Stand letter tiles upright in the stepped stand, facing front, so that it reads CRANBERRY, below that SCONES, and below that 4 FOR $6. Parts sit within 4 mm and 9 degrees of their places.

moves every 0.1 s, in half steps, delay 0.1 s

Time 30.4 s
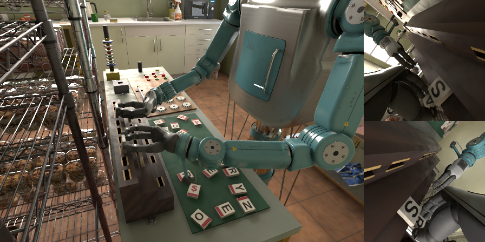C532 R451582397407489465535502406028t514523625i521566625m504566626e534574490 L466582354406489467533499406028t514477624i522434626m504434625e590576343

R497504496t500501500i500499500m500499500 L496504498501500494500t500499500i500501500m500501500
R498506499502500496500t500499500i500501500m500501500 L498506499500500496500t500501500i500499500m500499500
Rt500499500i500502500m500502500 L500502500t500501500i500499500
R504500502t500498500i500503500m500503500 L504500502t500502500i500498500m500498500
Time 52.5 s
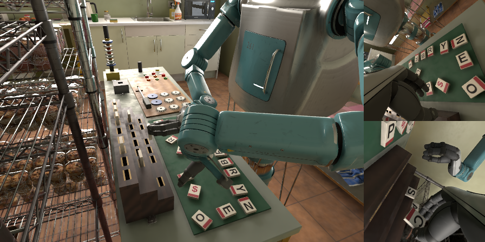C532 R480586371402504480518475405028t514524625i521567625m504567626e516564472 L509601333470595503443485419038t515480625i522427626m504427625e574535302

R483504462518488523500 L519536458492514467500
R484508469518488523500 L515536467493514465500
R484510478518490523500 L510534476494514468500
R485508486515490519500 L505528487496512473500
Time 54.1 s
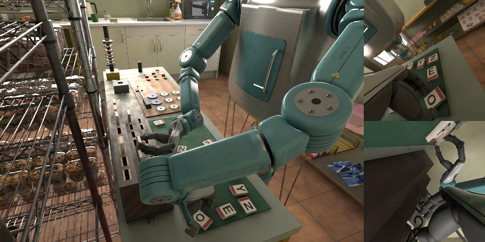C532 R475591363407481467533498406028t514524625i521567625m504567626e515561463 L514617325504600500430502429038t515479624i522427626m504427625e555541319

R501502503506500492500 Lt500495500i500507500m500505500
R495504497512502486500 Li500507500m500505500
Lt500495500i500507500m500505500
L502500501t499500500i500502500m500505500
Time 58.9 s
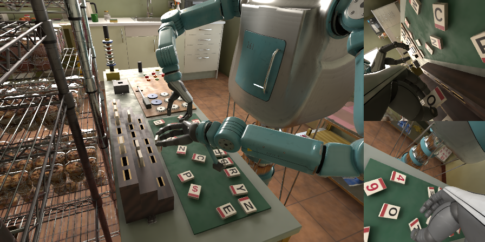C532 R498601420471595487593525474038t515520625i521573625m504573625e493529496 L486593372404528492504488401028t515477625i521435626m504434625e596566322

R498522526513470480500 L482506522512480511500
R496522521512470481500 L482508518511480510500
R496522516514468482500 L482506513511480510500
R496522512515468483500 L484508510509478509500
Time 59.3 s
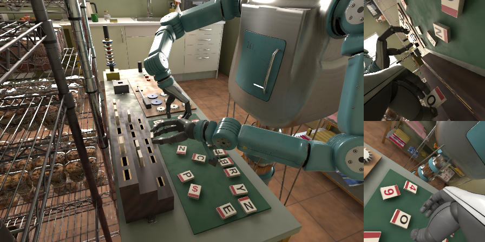C532 R498607426490599492599510501038t515520625i521573625m504573625e493532489 L482594376405521479521498402028t515477625i521435626m504434625e599575338

R496522507514470485500 L485510508509478509500
R497518505511474488500 L487510504507482508500
R499514502507480490500 L490508502505488507500
R500508500505490496500 L496504500503494504500
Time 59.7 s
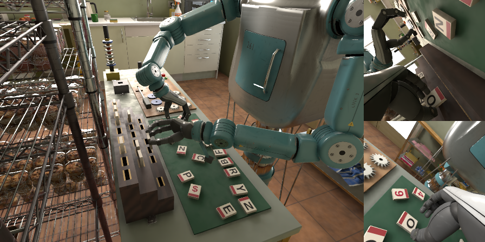C532 R498611427501600499598499520038t515520625i521573625m504573625e493535479 L479596377407517468534505406028t515477625i521435626m504434625e600578350

R500502500503496499500
hold
hold
R498516499 L499506502501500498500
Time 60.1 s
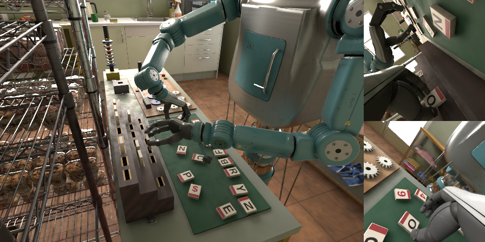C532 R498611427502600500597498522038t515520625i521573625m504573625e493535478 L479596377407517467535506406028t515477625i521435626m504434625e600579351

R497530501e504508488 L497512501502498496500
R499532502 L497514501
R500524500 L500512500
R500518500 L499506497
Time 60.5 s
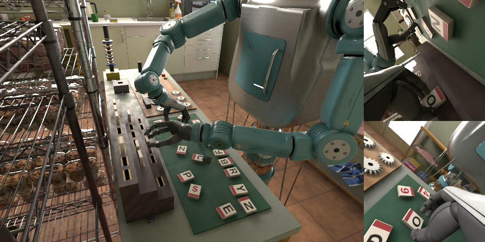C532 R497616427502600500598498522038t515520625i521573625m504573625e494537476 L478599377408519466535506407028t515477625i521435626m504434625e599579352

R500512500t500504500i500497500m500497500 L498504495
Rt500506500i500495500m500495500 L499508497495502504500
Ri500495500 L501510503492502507500
R502504501t500506500i500495500m500495500 L501506503493500505500
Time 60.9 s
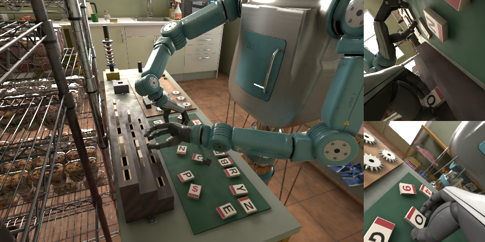C532 R497617427501600500598499522031t515523625i521569625m504569625e494537476 L478600377407515466535504406028t515477625i521435626m504434625e599578350

R502500501t500506500i500495500m500495500 L501502503496500503500
R502484501t500501499i500499500m500495500 L500500500
R502470501t500505498i500498499m500500499
R500474500t500507498i500497499m500500499
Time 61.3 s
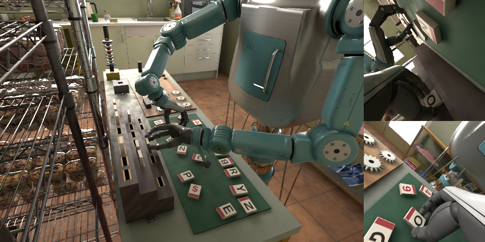C532 R497615427501600500598499522029t515523625i521568626m504566626e494536477 L479601377407514466535503406028t515477625i521435626m504434625e599578350

L500500500
hold
Rm500498499
hold
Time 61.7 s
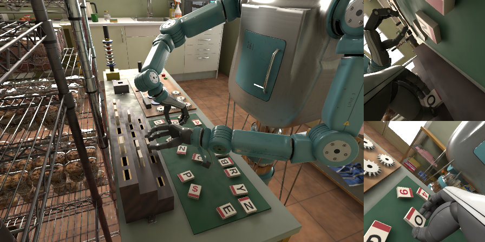C532 R497613427501600500598499522028t515525624i521568625m504568625e493535477 L479601377407514466535503406028t515477625i521435626m504434625e599578350

R500496500498506504500 L500502500497500501500
R500490500498512508500 L501504503t500495499i500504499m500501500
R503484499499516511500 L501506503496500503500t500498500i500501500m500501500
R504482497498520512500 L502506501t500501500i500499500m500499500
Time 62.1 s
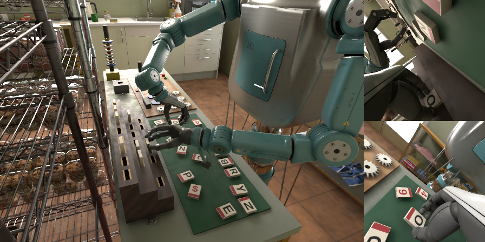C532 R497612427498600500599502516028t515525624i521568625m504568625e493534481 L479601377407513466534502406028t515478625i521435626m504434625e599578350

R502482496495522513500 L503504499499500502500t500501500i500499500m500498500
R502482496494522515500 L504502502499500502500t500502500i500498500m500497500
R503480495496522516500e493480526 L507496504t500502500i500497500m500497500
R502480492496520516500 L513488505t500504500i500496500m500497500
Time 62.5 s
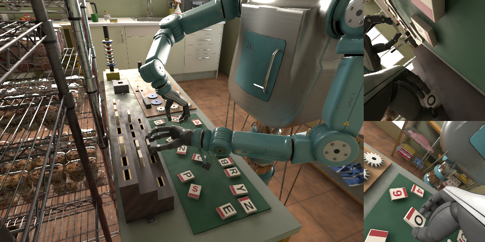C532 R498607426485599498599515498028t515525624i521568625m504568625e492530488 L480601378407511466534501406033t515480625i521432626m504431625e600579350

R502480492496520516500 L525478508t500501500i500494500
R502480492496520516500 L533472510500502500500t500498499i500497499
R503480490498520517500 L536474505497514496500i500498499m500498500
R502480488498520517500 L536480496497526494500m500499500
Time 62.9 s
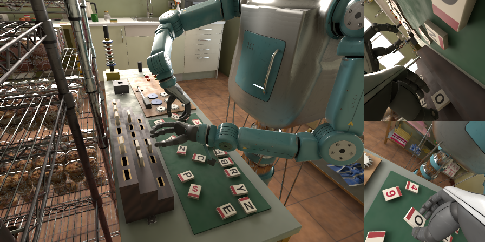C532 R498603424472596499595527483028t515525624i521568625m504568625e491527492 L486596379405511470531500405036t515479624i521428625m504429625e606578349

R501478485498520517500 L546482485497532494500
R500478487497518519500 L561480477494536495500
R503478486497518519500 L575480473491538495500
R501478485497518519500 L580480467490536497500
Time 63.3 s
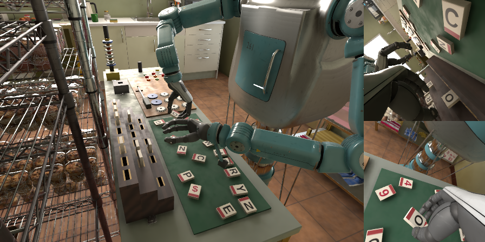C532 R497598421460591502587539470028t515525624i521568625m504568625e491524492 L498592377401515494506495400036t515479624i522427625m504428625e606564319

R500478482496518521500 L579482464491534500500
R501478480496518521500 L577484463490532502500
R501478480496516521500 L576486462487532503500
R501478480498516521500 L577486463486532502500
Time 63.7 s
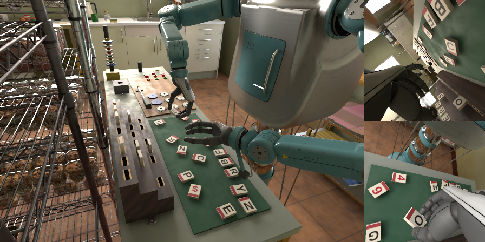C532 R497594418448585505577549459028t515525624i521568625m504568625e490523489 L513589371402515513485488402036t515479624i522427625m504428625e604540298

R500478478498516521500 L577488463483532502500
R499478475498514521500t501505500e495488466 L575490464482534504500
R499476475495514522500 L568494468480534503500
R498478474495512522500 L561496473479534502500
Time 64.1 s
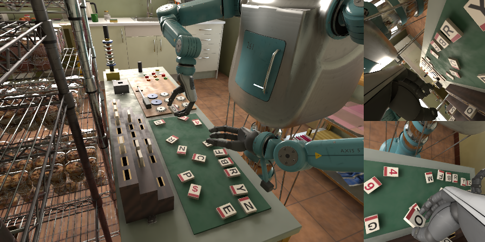C532 R496588413435575511561561449028t515525625i521568625m504568625e489521483 L531586364408516536461474412036t515479624i522427625m504428625e608522292

R498480474497512523500 L555500477476532503500
R497480471496512525500 L547502479476532503500
R495480470494510524500 L540504483476532503500
R495480470494508524500 L532504485476530503500
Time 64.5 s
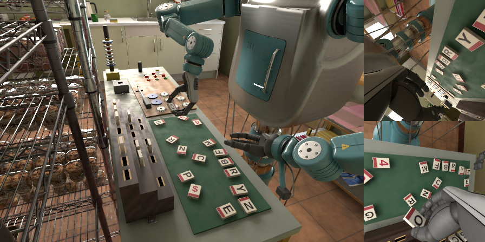C532 R495583407424563514545568442028t516525625i521568625m504568625e489521474 L542586360418521553443459429036t515479624i522427625m504428625e612515291

R493482470493506526500 L526506489474528502500
R492484467493506526500 L522508491474528502500
R492486467492504525500 L519508494473530504500
R490488468492502525500 L513510496473528504500
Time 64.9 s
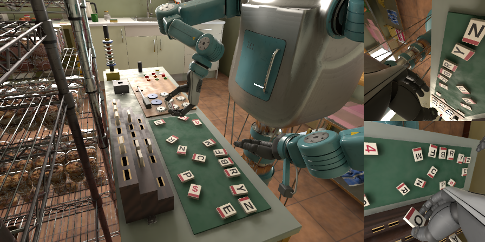C532 R493579400414548515529572437028t516525625i521568625m504568625e490521465 L547588358430531564432446451036t515479624i522427625m504428625e613513291

R487492469490502524500 L510512498472528501500
R487494469490500524500 L508512502472528501500
R485496468488496523500 L504514502472526501500
R484500469486494522500 L501514503472526501500
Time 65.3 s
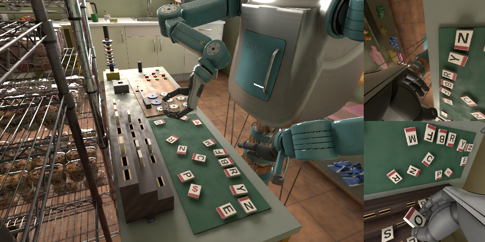C532 R490577393407533512517571431028t516525625i521568625m504568625e492522458 L550591359443543570425437478036t515479624i522427625m504428625e609513291

R483504471485492521500 L500514504470526501500e454498497
R484506474484490519500e503504490 L497514505470526501500e447496498
R483508476482490518500 L495514504470526501500
R481508477480490517500 L496514507473526500500
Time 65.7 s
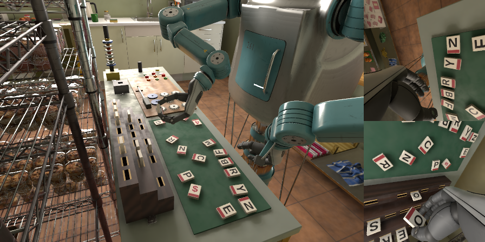C532 R486577387402522504511565425028t516525625i521568625m504568625e493523457 L550595359454556569424435503036t515479624i522427625m504428625e598512290

R481510479481488515500 L495514509471526499500
R482512482480488512500e503526520 L494514508471526499500
R482512482478488511500e504536527 L491514509471524499500
R481514484479486510500e504534527 L493516510471524499500
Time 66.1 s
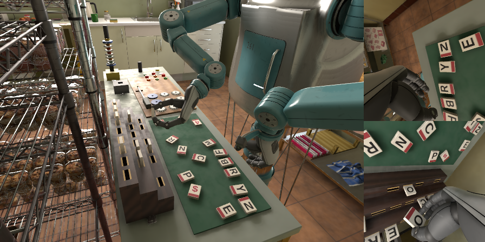C532 R483579382401511494511555417028t516525625i521568625m504568625e494529460 L549598361468570563427439531036t515479624i522427625m504428625e584513293

R483514485479486510500e505536530 L493516510471526499500
R482512486478488509500e509538531 L493514510471526499500
R481512488478488509500e510532528 L494514508470524498500
R483512489477486506500e507522522 L494516508470524498500
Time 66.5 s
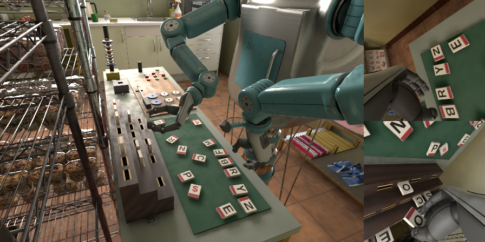C532 R478581378402502483517540410028t516525625i521568625m504568625e495536466 L548602362480585550436451559036t515479624i522427625m504428625e567514299

R485514490477486506500 L493516510471524496500
R485514490478486504500 L493514510471524496500
R485512490476488503500 L494514508471524496500
R486512493476488503500 L496516507471524496500
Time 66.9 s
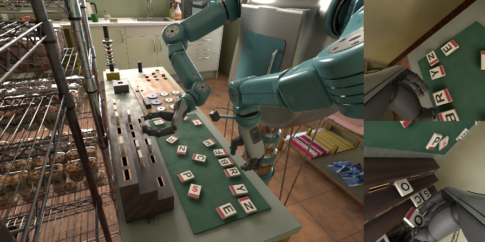C532 R475584376403495474524526406028t516525625i521568625m504568625e497541469 L547605363489593535446465576036t515479624i522427625m504428625e552517310

R488512494476488503500 L496514507471524496500
R487512495477488501500 L495512509471524496500
R488510494476488499500 L496514507471524496500
R487510495476490499500 L499514506471524494500
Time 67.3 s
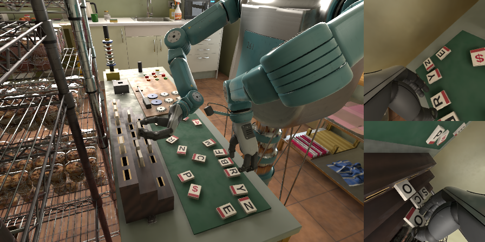C532 R472586374406488467532507406028t516525625i521568625m504568625e499545470 L546609364497599512462488592036t515479624i522427625m504428625e541521324

R491508495480492499500 L498510504475520496500
R495506497487494500500 L499508502481514497500
R496502498493496501500 L499504502490508497500e494514520
hold
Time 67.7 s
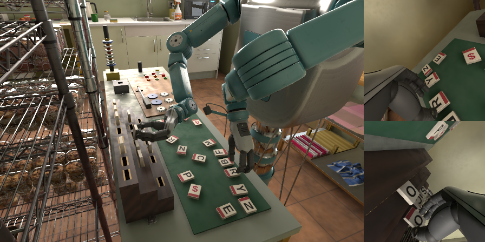C532 R471587374408485464537497407028t516525625i521568625m504568625e501547469 L546611364500600499472501596036t515479624i522427625m504428625e537524333

hold
hold
R503508499500502504500 L502516501e510522494
R503516499499506506500 L503530499500498500500e518540491
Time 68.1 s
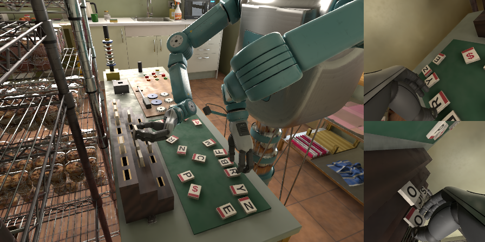C532 R471588373408483464536497407028t516525625i521568625m504568625e501548469 L546612364501600498473502596036t515479624i522427625m504428625e537526332

R503518499500504504500e516522495 L503532499e515534497
R500512500e514518503 L500524500
R502508505 L499516502
R503504508501500498500 L500512500t500498500i500502500m500503500
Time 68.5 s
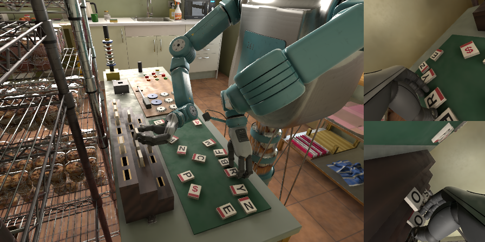C532 R471591373408481466535498406028t516525625i521568625m504568625e504551468 L546617364501600498472502596036t515479624i522427625m504428625e539532332

R499502502508502493500 Lt500496500i500505500m500505500
R495504497514502487500 Lm500505500
R496502495t499506498i500496499m500499500 L501504498t500496500i500505500m500505500
R499500497503500495500 L501498498t500501500i500505500m500505500
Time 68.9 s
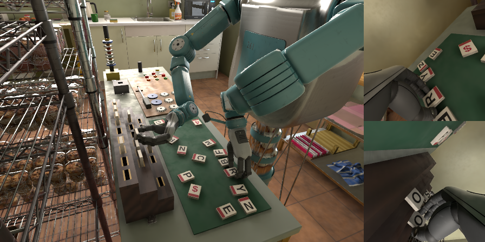C532 R471592374407489466534502406028t516525625i521568625m504568625e503550470 L546618364501600499472501596030t515477624i522432625m504432626e540532332

L501484498t501500500i500501500m500501500
R500500500500500500500 L500468500t501495499i499501499m500501499
L500474500
Lt500494499i500502499
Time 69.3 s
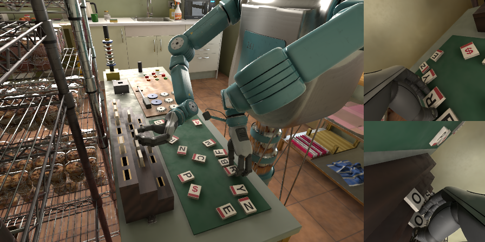C532 R471592374406490466534502406028t515525624i521568625m504568625e503550470 L546613364501600499472502596029t515477624i521433625m504433625e539529331

Rt501505499 Li500503500m500502500
L500500500
L500498500502498501500
R498500499504500497500 L500494500507494504500
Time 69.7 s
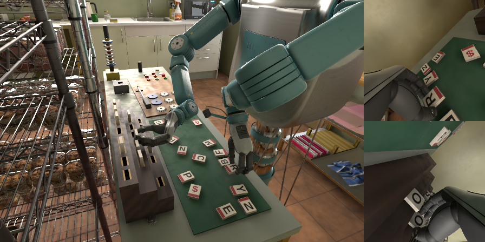C532 R471592374406490466534502406028t515525624i521568625m504568625e503550470 L546613364501600499472502596028t515477624i521433626m504433626e539529331

R497500496505500494500t501504500i500497500 L501490498513488505500
R497502496t500501500i500499500m500499500 L500484496520482506500
R498504499502500496500t500499500i500501500m500501500 L497482496524478506500
R500504500t500499500m500502500 L497480496526476507500
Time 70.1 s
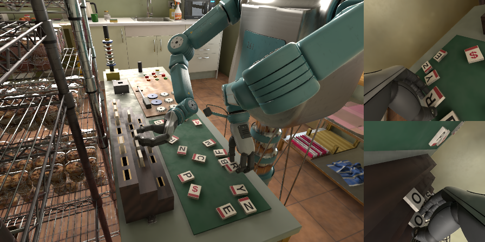C532 R470592373406494466534503406029t515524625i521568626m504568625e502549470 L546610364497599510462490592028t515477624i521433626m504434626e544525322

R502502501t500498500i500502500m500503500 L496480498528474507500
R507496504i500502500 L495480497528474508500
R514490507 L495482497526476507500
R524478510i500502500 L494484499526476507500
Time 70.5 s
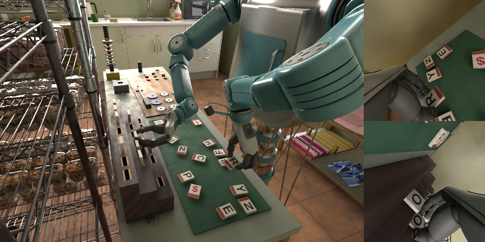C532 R472591374406495466534503406034t515522625i521570626m504571625e502549472 L545606364487595530445468578028t515477624i521433626m504434626e553522310

R530470511t500499500i500502500m500502500 L491484500528476508500
R527476509493504492500t500498500i500503500 L491484500528474508500t499496500m501502499
R518486505484508483500e504508505 L492486498526474507500
R513492505479512476500e509512500 L489486499526474507500
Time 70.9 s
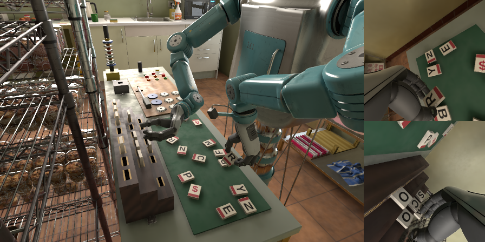C532 R477587376405498468532498405037t515521625i521573626m504573625e501549475 L543602365476587542436453561029t515477624i521433626m504434626e565520301

R511492506477512475500e510514503 L487486500526476507500
R512494508478512473500 L487486500526476507500
R511496510479512471500 L486488502527474509500
R508496511481512472500 L482488500527474509500
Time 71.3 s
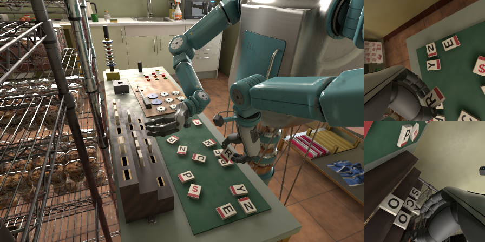C532 R479586377404512475522478405038t515520625i521574626m504573625e504552476 L539599365463577553429440538029t514477625i521433626m504434626e576519296

R507498513481512472500 L482488500526474507500
R507500513481514472500 L480488499526474507500
R507502513481514472500 L478486500525476508500
R506502514483514471500e508510506 L477488497525476508500
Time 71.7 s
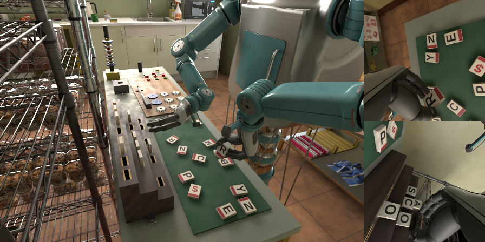C532 R481587381407531482504459409038t515520625i521574626m504573625e506556478 L534595365447562558429431508029t514477625i521433626m504434626e585519293

R506502514483514471500e508508506 L474488498525474508500
R508504515484516469500e510510507 L472488497525474508500
R508508515486516470500 L472488497525474508500
R508508515486516470500 L471486496525474508500
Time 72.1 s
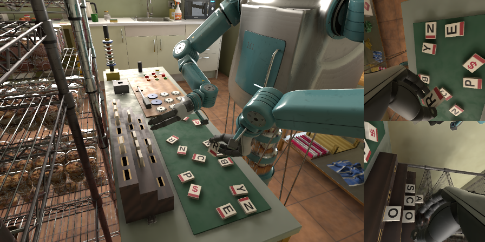C532 R483588384414550488484451415038t515520625i521574626m504573625e508558480 L528592365432547556434427482029t514477625i521433626m504434626e591519292

R509508514486518470500 L469486495524474510500
R511508514488518471500 L465486493524474510500
R513510514490518472500 L462486491526474511500
R514512512490520472500 L460486491527474509500
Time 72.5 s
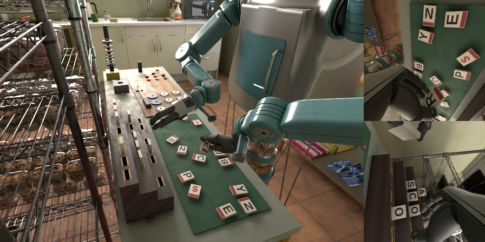C532 R486591388426566493462449423038t515520625i521574626m504573625e512561480 L520589363419532549445429456029t514477625i521433626m504434626e595521292

R515512510490522472500 L458486490525474508500
R518512509490522472500 L457486487524474510500
R518512509491524473500e516512486 L455486486524474510500
R519514507491524473500 L454486485524474510500t501495499m499502499
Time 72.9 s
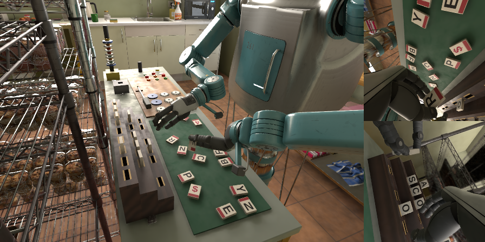C532 R490594390440580499440454435038t515520625i521574626m504573625e516564478 L510585360409518537460436435029t514477625i521433626m504434626e596524293

R520514506493524474500 L449484485524474510500
R521516507493526474500 L448484482525474513500
R522516505492528476500 L447484481525474513500
R521516504493528478500 L447486480524476510500
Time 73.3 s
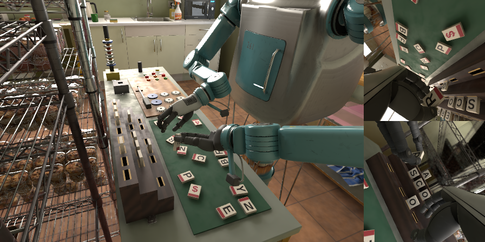C532 R494597391455589503423463449038t515520625i521574626m504573625e522568474 L500582356403507523477445420028t515477625i521433626m503434625e598535296

R520516501493528478500 L446484479523476512500
R520518501493528478500 L446486479525474513500
R519520503493530478500 L446488479525474513500
R517520502494530481500 L448490478525474513500
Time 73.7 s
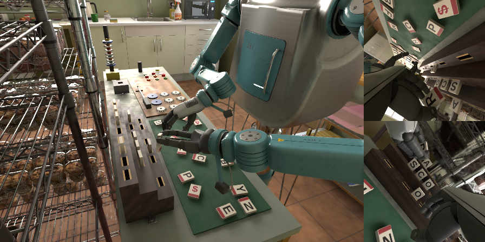C532 R500602392473596506407476471038t515520625i521574626m504573625e528571469 L487578350400495503499462408028t515477625i521433626m503434625e599548304

R517520502494530481500e524508476 L448492478525474513500
R513520500491530482500e521506477 L451496482525476513500
R511522501490532484500 L454498485527476514500
R508522502492532485500 L462502487527476514500
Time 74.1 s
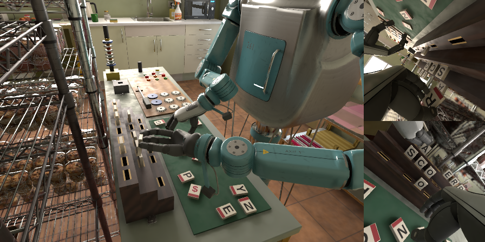C532 R503606392486599505401487491038t515520625i521574626m504573625e534573464 L477576346402487486516478404028t515477625i521433626m503434625e597562317

R506522501492530485500 L467504490525476513500t499495499m501501500
R502518501493526487500e505498487 L474506493520480510500
R499516502494520490500e490494493 L482508495516486508500
Re490494497 L492504498509492505500
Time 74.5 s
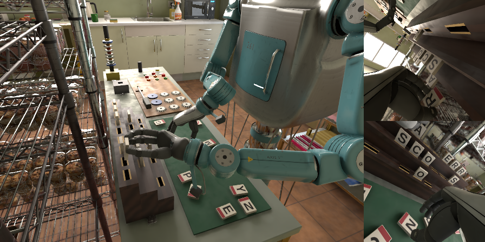C532 R504611392498600501401498514038t515520625i521574626m504573625e536573461 L471577343407483468533498406028t514477624i521433626m504433626e594572332

R500502500498504499500
hold
hold
R500514500 L499510502502502505500
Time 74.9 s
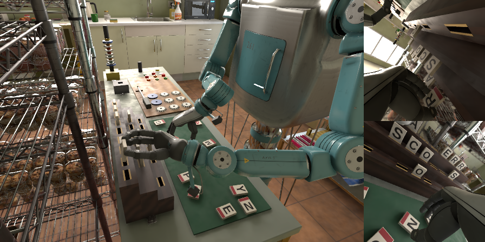C532 R504611392499600500401499516038t515520625i521574626m504573625e535573461 L470578343408483466535499406028t514477624i521433626m504433626e594573334

R501528498 L501518503503502511500
R503532499 L501518503
R503526499 L500512500
R500518500 L503506499
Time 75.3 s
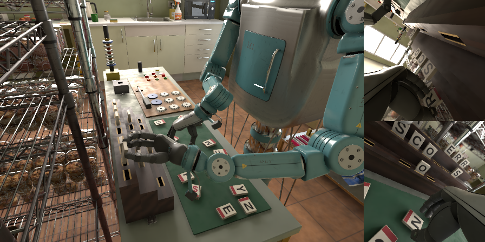C532 R505617392499600500401499516038t515520625i521574626m504573625e537573461 L471581343408479467534502406028t514477624i521433626m504433626e593575339

R500510500t500504500i500496500m500497500 L505504498501500498500
R500506500t501506500i500494500m500495500 L503504499501500489500
Rt501506500i500494500m500495500 L496504500500500482500
R497504501502500501500t501506500i500494500m500495500 L494502499498500486500
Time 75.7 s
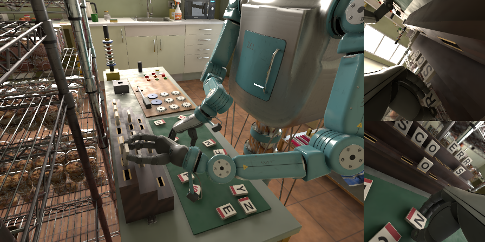C532 R505617392499600499401499516033t514522625i521570626m504570625e537573461 L471582343407484466534501406028t514476624i521433626m504433626e594573335

R496500503t501506500i500494500m500495500 Lt501495499m500502499
R498484504t501502500i500496500m500495500
R499470502t501504499m500499500
R500474500t500507498i499496498m500499499
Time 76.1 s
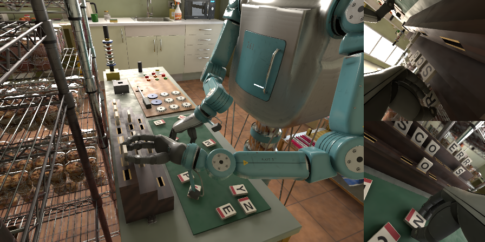C532 R505614392499600500401499516028t515522625i522566626m504566626e537573461 L470582343407488466534499406028t514476624i521433626m504433625e594572333

Rt500508498
hold
Ri500496499
hold
